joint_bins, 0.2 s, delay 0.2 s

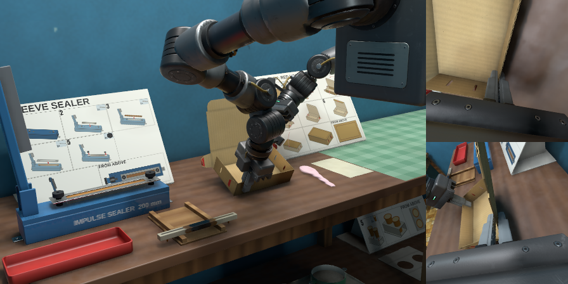R joints 71 31 -100 70 -26 30 57, 613 -95 133, 6 82 -57, 99 -12 -7, 7. L joints 74 9 -118 97 -55 -45 76, 500 68 26, 44 -6 -89, -89 11 -45, 1. Torso joints 813. Base. Camera -428 885 498, 76 -59 -27, -62 -79 -4

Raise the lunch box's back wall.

123 121 124 116 128 128 122 20 130 122 135 101 117 170 114 0 128 128 128 128
